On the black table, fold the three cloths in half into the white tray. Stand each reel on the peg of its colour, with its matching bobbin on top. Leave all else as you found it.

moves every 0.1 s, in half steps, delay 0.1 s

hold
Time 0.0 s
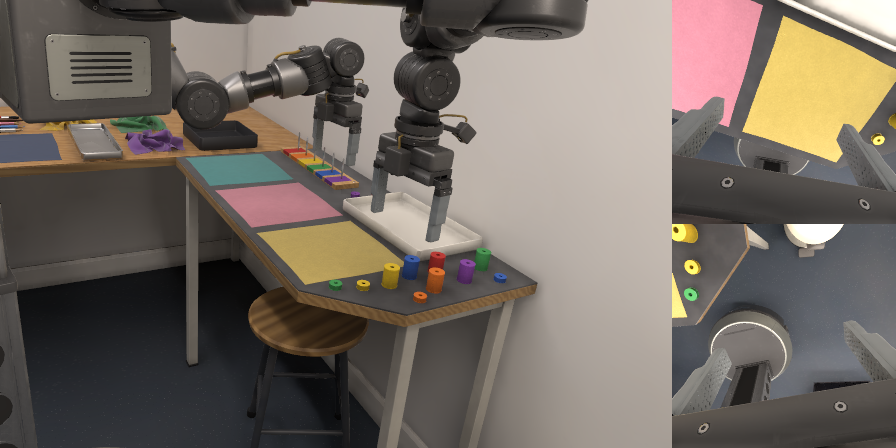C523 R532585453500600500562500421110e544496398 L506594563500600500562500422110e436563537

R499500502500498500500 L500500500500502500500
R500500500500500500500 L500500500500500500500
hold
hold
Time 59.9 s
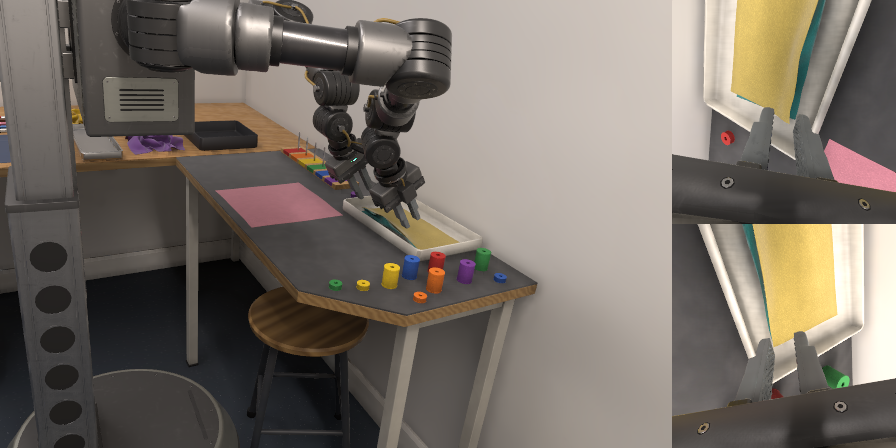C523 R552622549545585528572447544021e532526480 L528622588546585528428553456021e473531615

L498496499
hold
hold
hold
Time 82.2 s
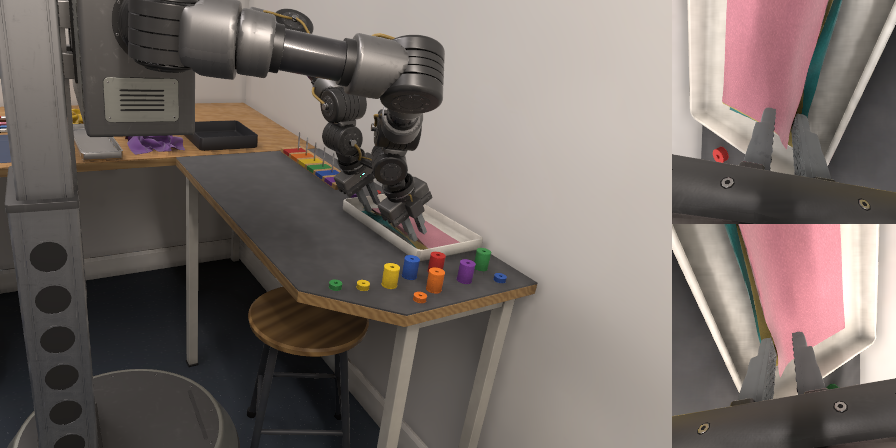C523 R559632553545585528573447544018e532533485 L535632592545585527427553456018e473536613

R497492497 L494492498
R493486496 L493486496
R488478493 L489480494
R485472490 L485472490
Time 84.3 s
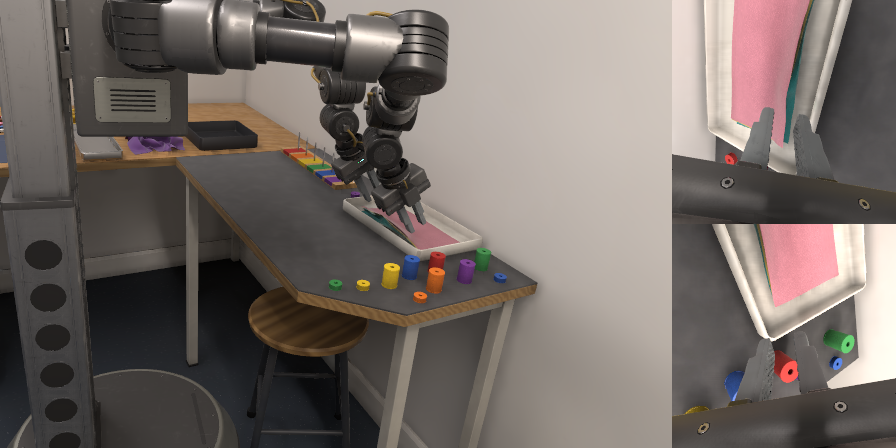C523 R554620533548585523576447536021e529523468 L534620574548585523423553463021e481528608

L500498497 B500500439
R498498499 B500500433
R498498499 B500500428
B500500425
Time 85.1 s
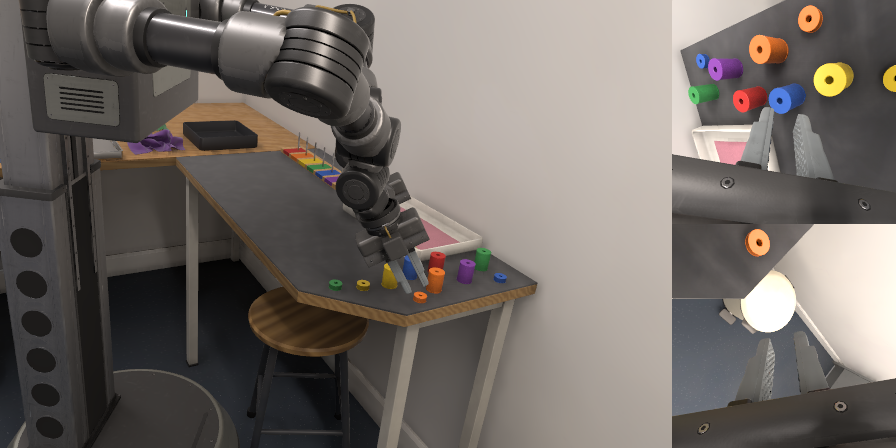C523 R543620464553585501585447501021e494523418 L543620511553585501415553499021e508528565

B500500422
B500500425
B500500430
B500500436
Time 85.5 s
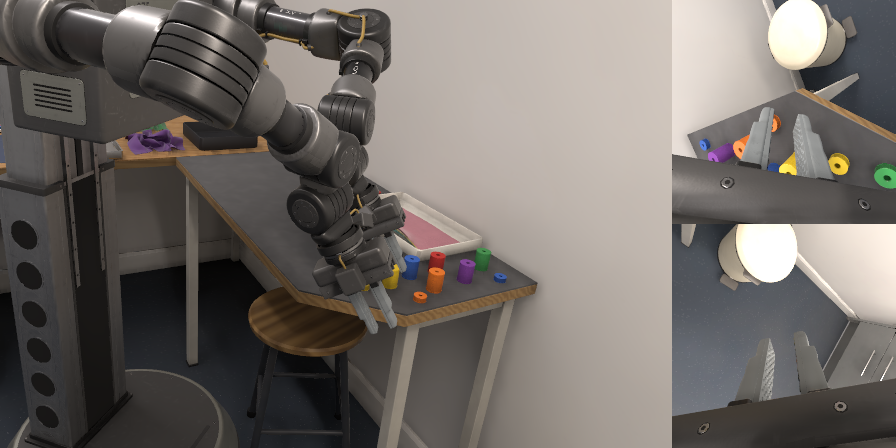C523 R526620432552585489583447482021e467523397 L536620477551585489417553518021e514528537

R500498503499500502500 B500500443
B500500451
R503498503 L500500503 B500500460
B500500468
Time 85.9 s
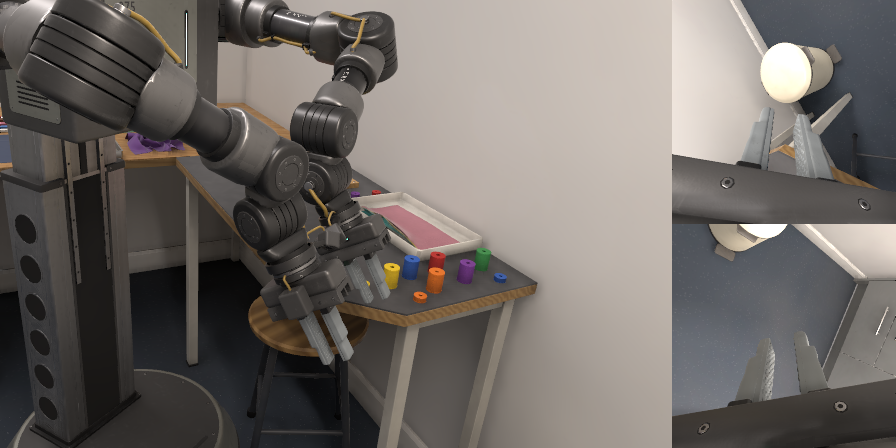C523 R509620412549585480579447468021e444523387 L526619454549585480421553532021e515528516

B500500477
L502500501 B500500486
R502500504 L502500504
hold
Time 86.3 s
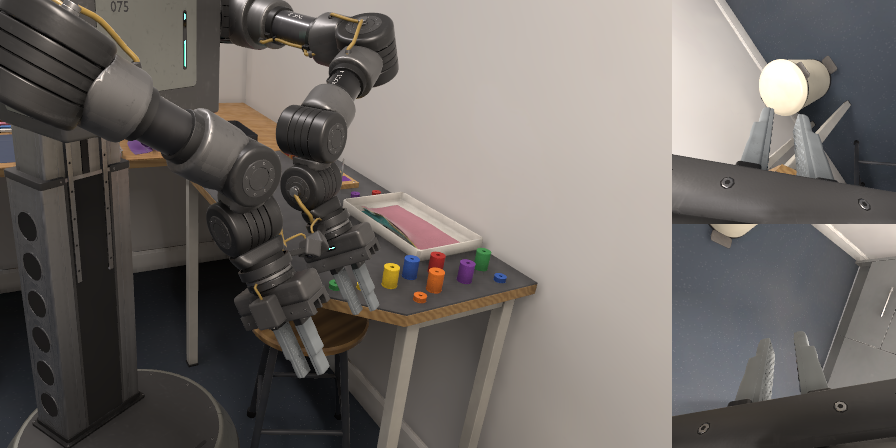C523 R502620405548585477577447464021e434523384 L522620446548585477423553536021e514528507

R502500501
hold
hold
L505496512499496504526
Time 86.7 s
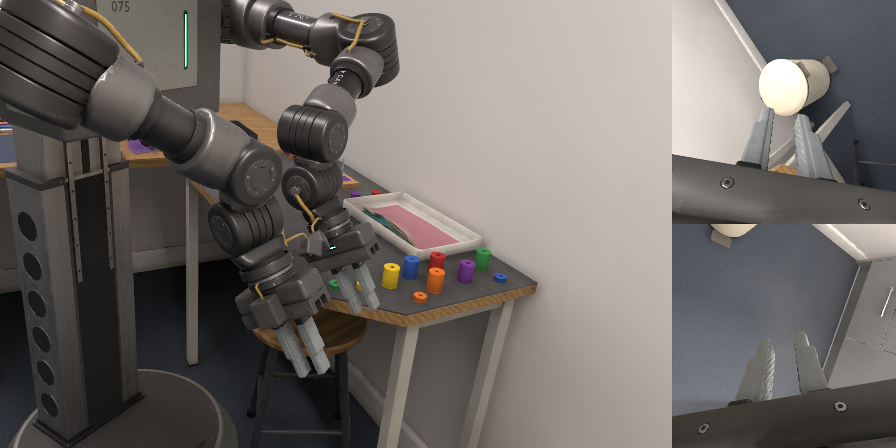C523 R502620405548585477577447464021e434523384 L522620447548585477423553536021e515528507

L514492527496492507500
L529486550494486513500
L538482567493480521500
L546480579494478523500
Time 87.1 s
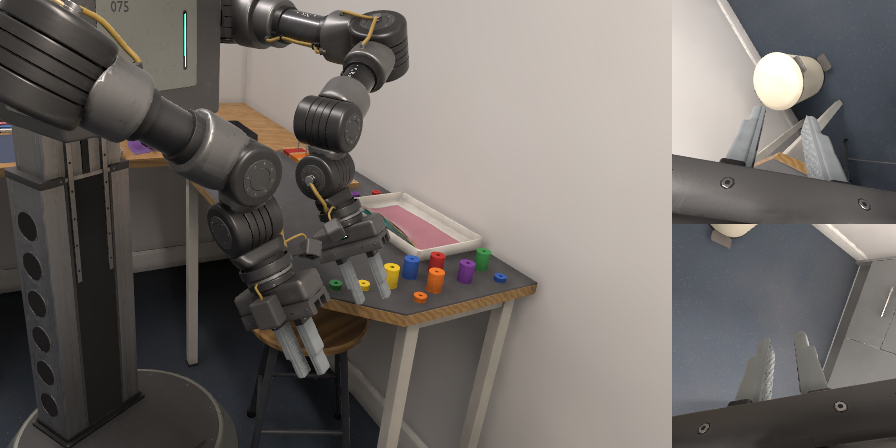C523 R502620405548585477577447464021e434523384 L526617455543588478417548528043e520526514

L546482582494478523500e555482600
L548484584492478522500e551482602
L548486584493478521500
L549490582493480521500
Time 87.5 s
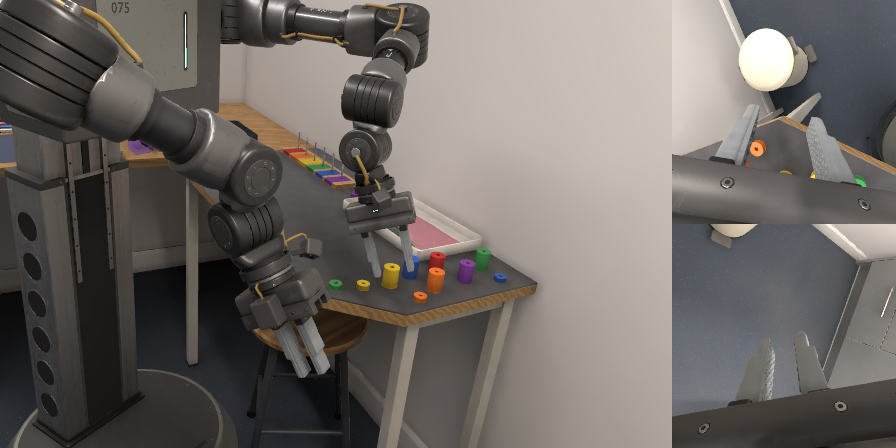C523 R502619405548585477577447464021e434523384 L536614472532593479407534511047e531523535

L548496584493480521500
L548498584495482519500
L546500582496484517500e512500595
L548502584494484516500e508502594
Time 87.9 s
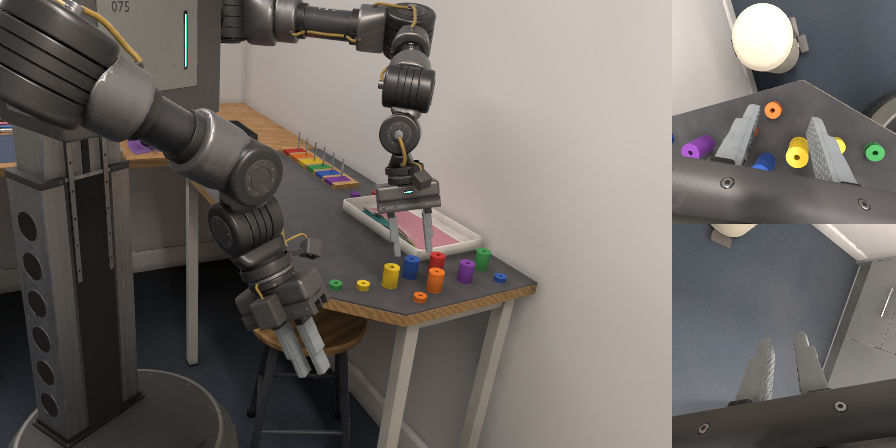C523 R502620405548585477577447464021e434523384 L546613490521595479402521497047e537523558

L549502582494484516500e502502592
L551504583494484516500e497504586
L549506582496484515500e494502576
L547506581497486513500
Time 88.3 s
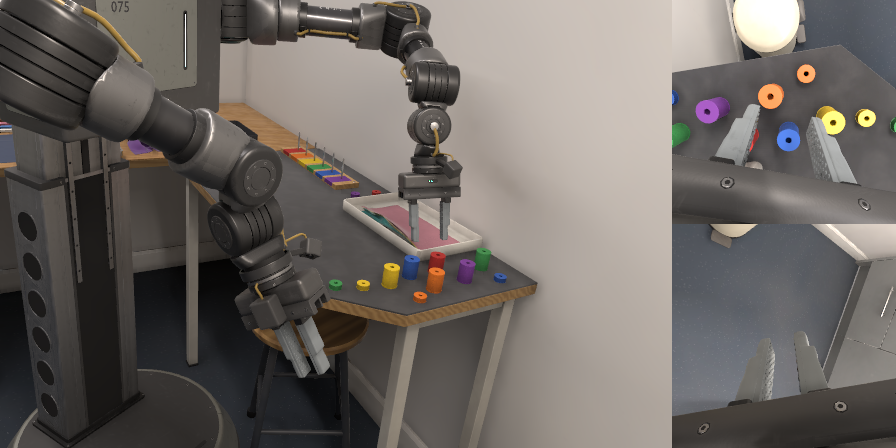C523 R502620405548585477577447464021e434523384 L556614508512597477402508484047e538523578

L543506574495488512500
L532508555496492507500
L522506536499496504500
L510502516500498503500
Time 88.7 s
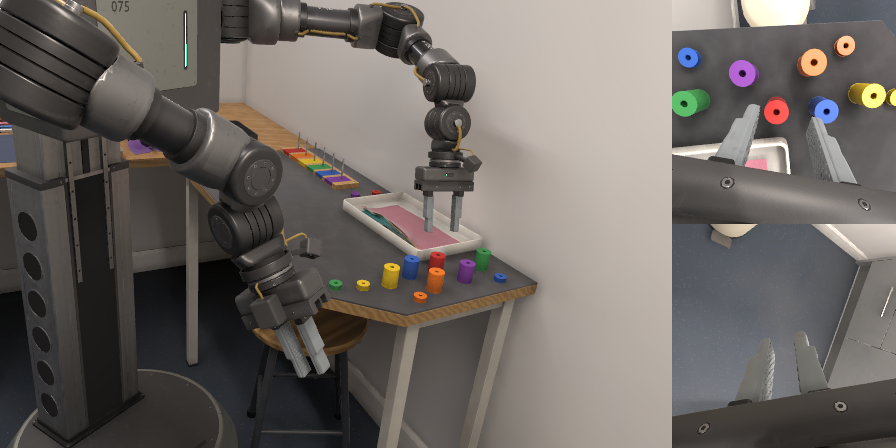C523 R502620405548585477577447464021e434523384 L564615522507597475403501477047e536525591

L502500504
L500500500
hold
L500502500
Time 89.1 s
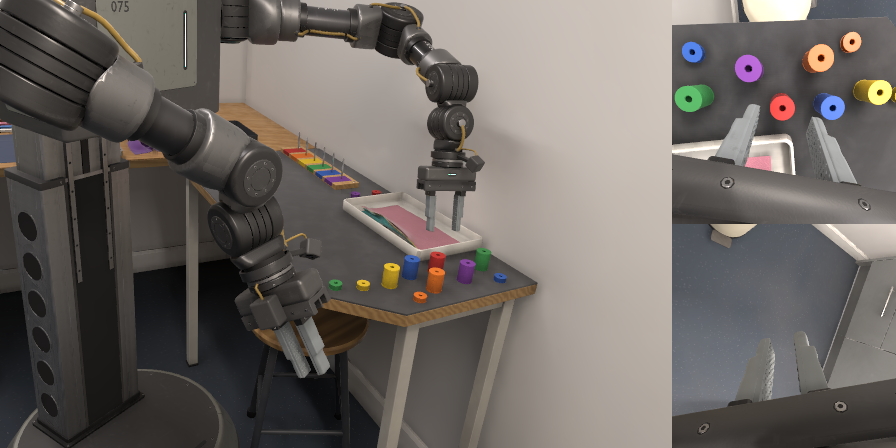C523 R502620405548585477577447464021e434523384 L565615523506597475403500476047e535525592

L498510499
L498524496
R500500500 L499542494
L499554494500502500500
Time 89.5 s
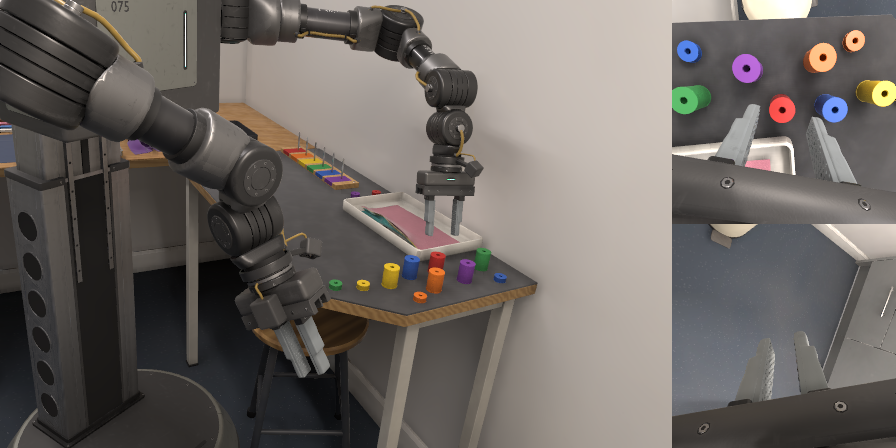C523 R502620405548585477577447464021e434523384 L565619523506597475403500476047e535526591

L498556496
L500552497
L500544500
L500536500
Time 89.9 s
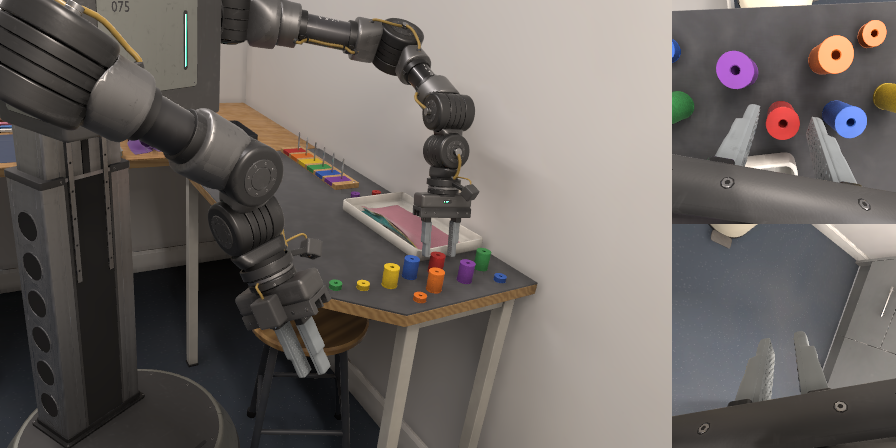C523 R502620405548585477577447464021e434523384 L565631522506597475403500477047e536533588

L500524500e499508494
L499514502
hold
hold
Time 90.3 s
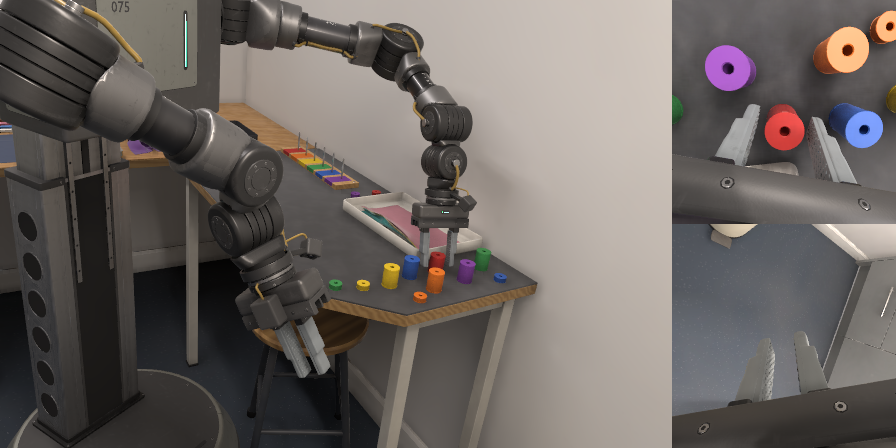C523 R502620405548585477577447464021e434523384 L565635522506597475403500477047e536536586

L500498500500500500478
hold
hold
hold
hold
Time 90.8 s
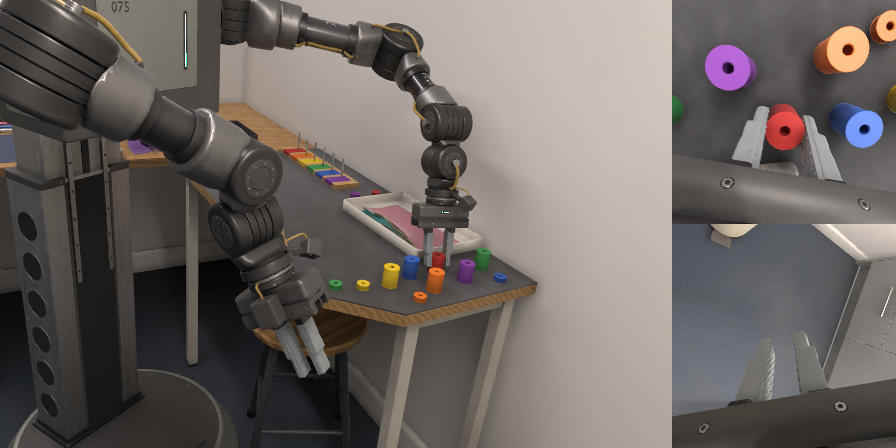C523 R502620405548585477577447464021e434523384 L565635522506597475403500477030e536536586

hold
L500500500500500500492
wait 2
L500490500
L500478500
L500458500
L496446502
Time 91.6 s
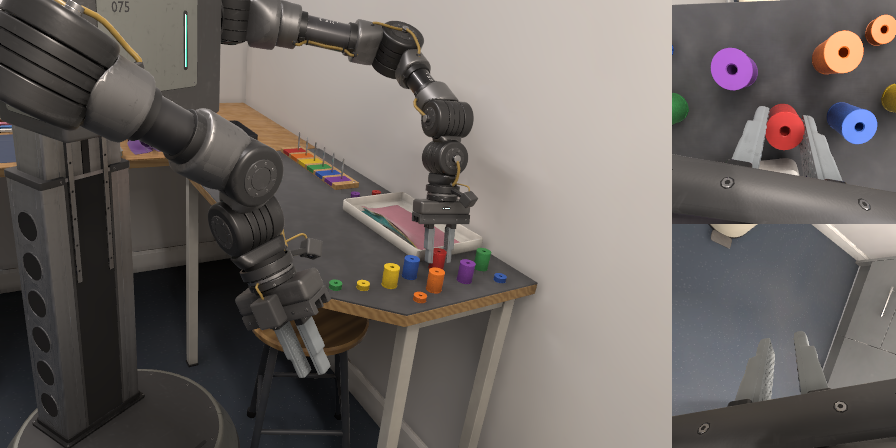C523 R502620405548585477577447464021e434523384 L565632522506597475403500477030e536535587

L494440511500498500500
L485442524500496500500
L474446551500492500500
L461454572500488500500e478470583
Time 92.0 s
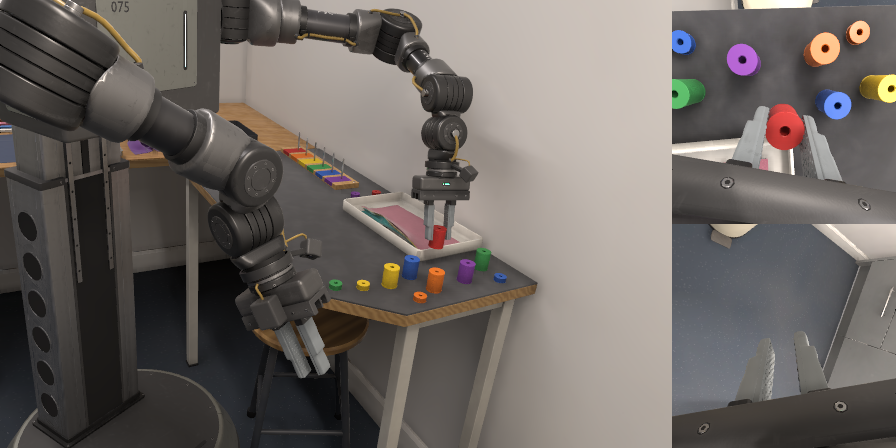C523 R502620405548585477577447464021e434523384 L563619526507597475403500475030e535528593

L456462585500486500500e469476594
L452472590500486503500e459488593
L455480590500486503500e455494592
L456488588500486500500e449498587
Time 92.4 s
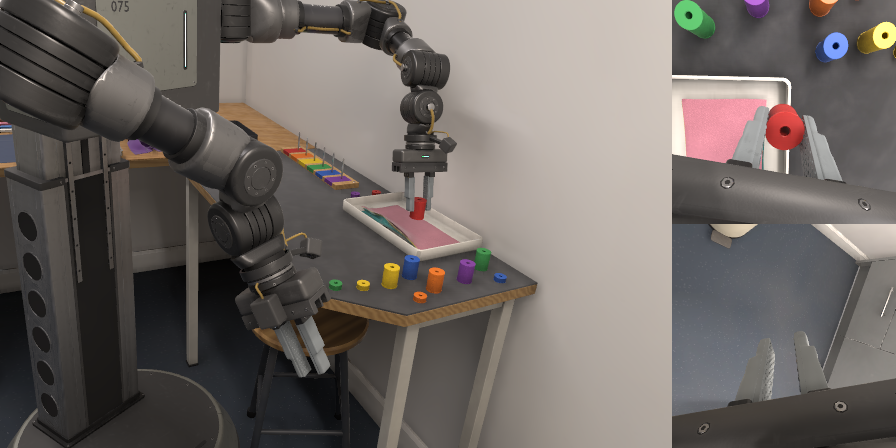C523 R502619405548585477577447464021e434523384 L553612544509597476406500465030e528524612

L456492588500486500500e444502586
L455492590500484500500e440504585
L453492591502484501500
L453494591502486501500
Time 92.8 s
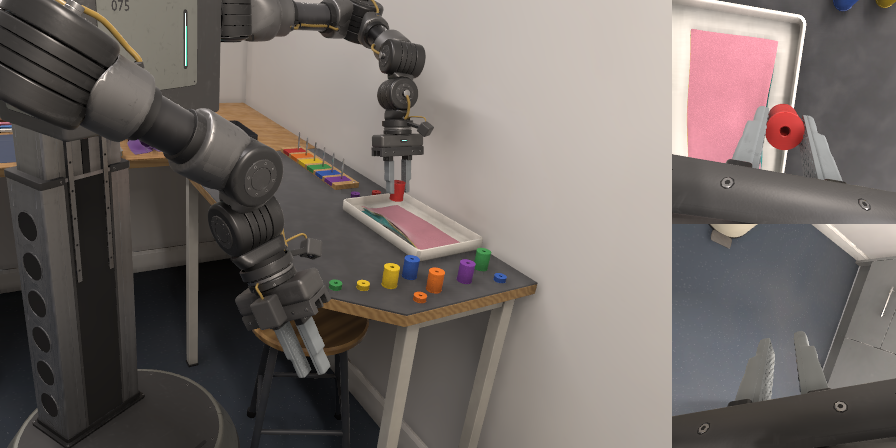C523 R502620405548585477577447464021e434523384 L543610563512597477411501454030e515524631

L455494592500486500500
L456494591500486500500
L455496595500484500500
L455496595499484502500e395518561
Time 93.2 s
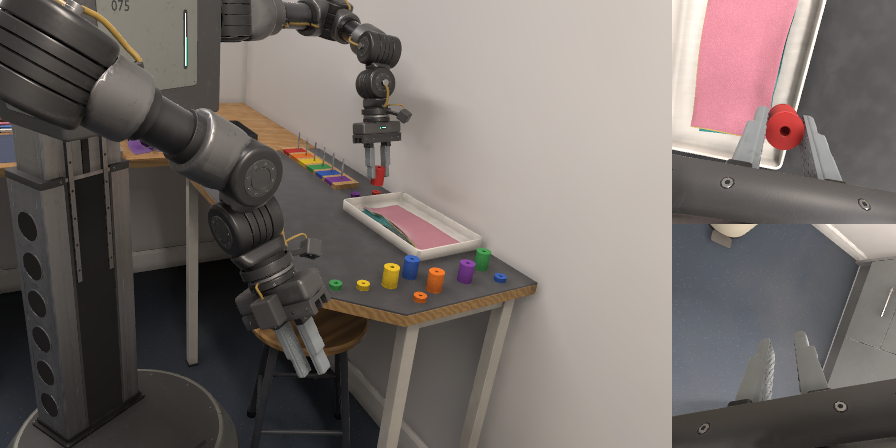C523 R502620405548585477577447464021e434523384 L533609583515597479416501445030e497526647

L455496595500484500500e390522554
L456498594502486501500e392520546
L456500594502486501500e395514535
L455500595502484501500e395496530
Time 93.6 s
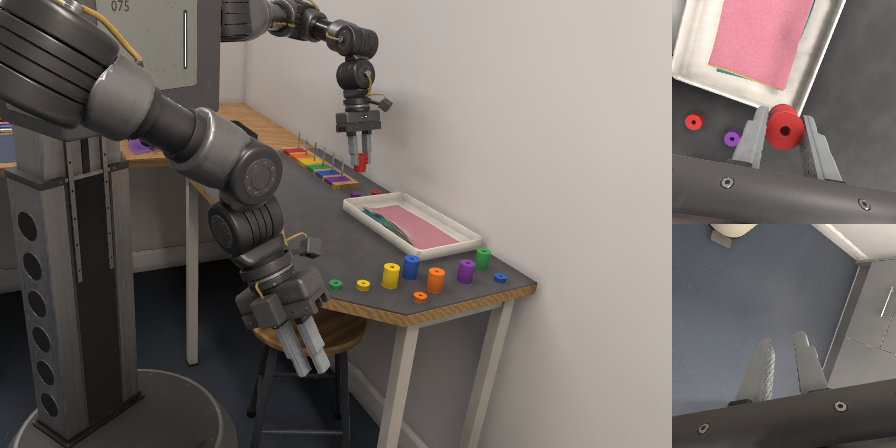C523 R502619405548585477577447464021e434523384 L524608603517597480423500436030e474530659

L458498595500484500500e398486522
L459498596500484500500e404482516
L459500596500484500500e407494509
L460500599500486500500
